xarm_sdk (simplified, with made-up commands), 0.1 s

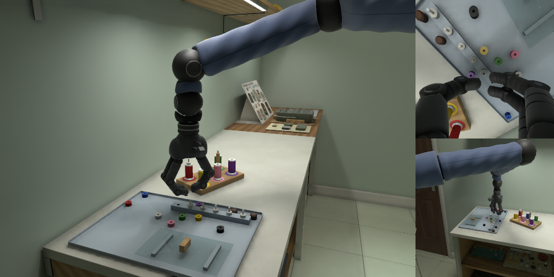R 769 -453 67, 1 2 -100, 68 74 2, 13, tips 0 -18 159, 15 17 160, -15 17 160. Base. Camera 408 299 450, 36 -90 -26, -93 -37 -1
arm.set_servo_cartesian([769.4, -452.7, 66.6, 178.6, -0.3, 137.4])
arm.set_gripper_position(72)
arm.move_thumb(0.0, -18.4, 158.5)
arm.move_index(15.2, 17.3, 159.6)
arm.move_middle(-15.2, 16.6, 160.0)
base.move(0.0, 0.0, 0.0)

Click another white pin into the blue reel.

arm.set_servo_cartesian([769.8, -453.1, 47.7, 178.5, -0.2, 137.4])
arm.set_gripper_position(73)
arm.move_thumb(0.0, -18.9, 158.5)
arm.move_index(15.2, 17.4, 159.5)
arm.move_middle(-15.2, 16.4, 160.0)
